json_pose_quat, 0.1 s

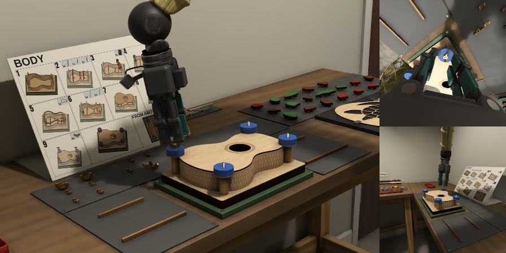R 666 -9 1011, -15 -6 -99, 41 -91 0, 34. Base. Camera -67 938 1437, 56 -76 -33, -82 -58 -4
{"arm": {"position": [0.666, -0.009, 1.011], "rotation": [0.016, 0.974, 0.210, -0.081], "gripper": 0.034}, "base": [0.000, 0.000, 0.000]}

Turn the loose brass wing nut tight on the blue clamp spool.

{"arm": {"position": [0.667, -0.012, 1.006], "rotation": [0.001, 0.977, 0.211, -0.020]}}
